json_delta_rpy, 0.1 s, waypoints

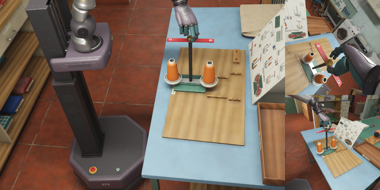R 530 -97 303, -1 0 -100, 38 -93 -1, 35, tips 15 21 125, 24 72 125, 6 72 125, -10 41 61, -21 40 57. Base. Camera 465 -1248 1186, -10 68 -73, 99 3 -11

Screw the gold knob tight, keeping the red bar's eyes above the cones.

{"arm": {"position": {"x": -0.4, "y": 0.7, "z": 0.4}, "rotation": {"roll": -0.1, "pitch": -0.5, "yaw": 40.6}, "thumb": {"thumb_x": -0.2, "thumb_y": 0.2, "thumb_z": 0.0}, "index": {"index_x": 0.0, "index_y": 0.7, "index_z": 0.0}, "middle": {"middle_x": 0.0, "middle_y": 0.5, "middle_z": 0.0}, "ring": {"ring_x": 0.0, "ring_y": -0.1, "ring_z": 2.9}, "little": {"little_x": 0.2, "little_y": -0.2, "little_z": 1.7}}, "base": {"forward": 0.2, "left": -0.3, "turn_left": 0.0}}
